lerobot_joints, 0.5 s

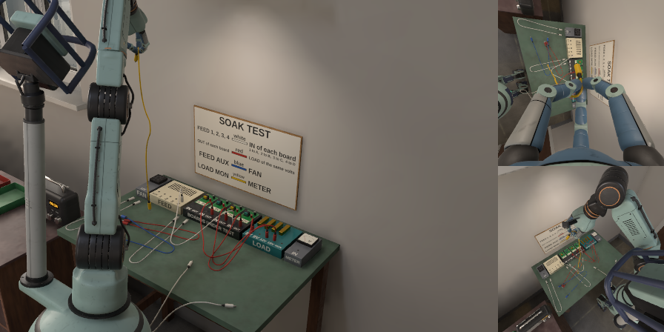R joints -43 7 30 -12 106 64, 370 241 718, 44 25 -86, 81 -52 26, 2, tips 0 -8 146, 10 5 148, -7 4 146. Torso joints 262. Base. Camera -752 -960 1131, 74 51 -45, 58 -81 3
{"j1.pos": -42.6, "j2.pos": 6.9, "j3.pos": 30.4, "j4.pos": -11.5, "j5.pos": 105.8, "j6.pos": 63.9, "grip.pos": 2, "thumb_x.pos": 0.0, "thumb_y.pos": -7.8, "thumb_z.pos": 146.2, "index_x.pos": 10.0, "index_y.pos": 5.3, "index_z.pos": 147.6, "middle_x.pos": -7.0, "middle_y.pos": 4.0, "middle_z.pos": 146.0, "t1.pos": 261.6, "forward.pos": 0.0, "left.pos": 0.0, "turn_left.pos": 0.0}

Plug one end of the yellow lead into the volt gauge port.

{"j1.pos": -42.6, "j2.pos": 6.8, "j3.pos": 30.4, "j4.pos": -11.5, "j5.pos": 105.8, "j6.pos": 63.9, "grip.pos": 0, "thumb_x.pos": 0.0, "thumb_y.pos": -6.4, "thumb_z.pos": 145.6, "index_x.pos": 5.8, "index_y.pos": 3.6, "index_z.pos": 146.1, "middle_x.pos": -5.3, "middle_y.pos": 3.1, "middle_z.pos": 144.7, "t1.pos": 261.7, "forward.pos": 0.0, "left.pos": 0.1, "turn_left.pos": 0.0}
